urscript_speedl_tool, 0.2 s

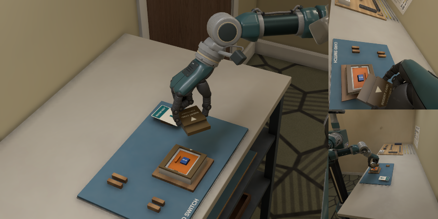R 21 802 937, 5 99 -15, -92 -1 -39, 36, tips 14 12 124, 15 81 125, 7 45 63, -10 43 56, -22 42 51. Camera 920, -4 64 77, 100 6 0

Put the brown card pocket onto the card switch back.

speedl(in_tool([0.025, 0.020, 0.005, 0.09, 0.01, -0.83]), a=5)
rq_move(200)
set_thumb([0.000, 0.000, 0.000])
set_index([0.000, 0.000, 0.000])
set_middle([0.000, 0.000, 0.000])
set_ring([0.000, 0.000, 0.000])
set_little([0.000, 0.000, 0.000])
